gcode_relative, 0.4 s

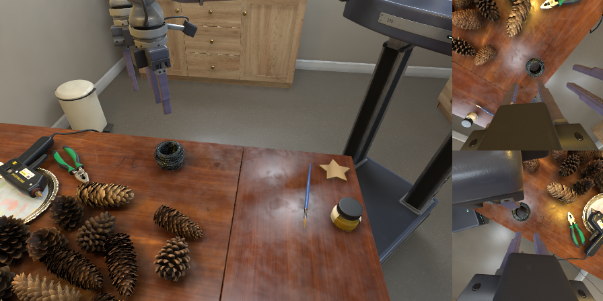R 823 -329 225, 6 18 -98, 94 -35 0, 26. L 819 -231 220, 0 0 -100, -10 -100 0, 42. Camera 1021 290 563, -44 -60 -67, -80 59 0

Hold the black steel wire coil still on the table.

T1 G91 G1 X0.0 Y0.2 Z-16.7
T2 G91 G1 X0.1 Y0.6 Z-17.1
